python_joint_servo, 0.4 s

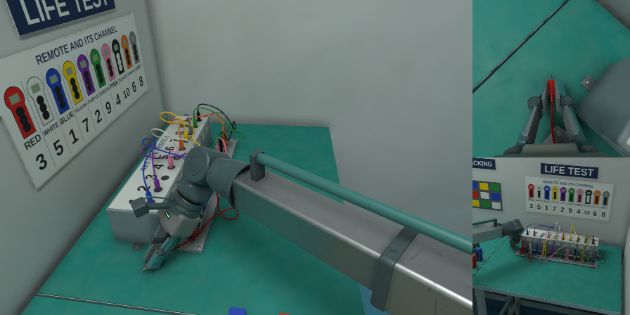R joints -52 86 219 219 35 -75 91, 525 822 26, -32 50 -80, 73 67 13, 11. Torso joints 579. Base. Camera 120 570 538, 83 15 -53, 15 -99 -4
arm.servo_j([-0.912, 1.504, 0.219, 0.219, 0.618, -1.312, 1.595])
arm.gripper.move(0.011)
torso.move(0.579)
base.move(0.000, 0.000, 0.000)

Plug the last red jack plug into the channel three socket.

arm.servo_j([-0.922, 1.562, 0.218, 0.218, 0.539, -1.375, 1.652])
arm.gripper.move(0.000)
